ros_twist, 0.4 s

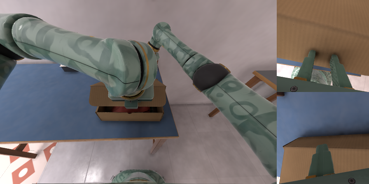R 669 -13 960, 4 44 -90, 1 -90 -44, 0. L 381 18 1017, 40 0 -92, 0 -100 0, 30. Base. Head 0 49. Camera 177 0 1291, 66 0 -75, 0 -100 0

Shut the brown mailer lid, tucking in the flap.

right_twist: {linear: {x: -0.007, y: 0.007, z: -0.115}, angular: {x: 0.00, y: 0.00, z: 0.00}}
right_gripper: {position: 0.000}
left_twist: {linear: {x: -0.010, y: 0.000, z: -0.024}, angular: {x: -0.01, y: -0.10, z: 0.00}}
left_gripper: {position: 0.030}
cmd_vel: {linear: {x: 0.000, y: 0.000}, angular: {z: 0.000}}
head: {pan: 0.00, tilt: 0.00}
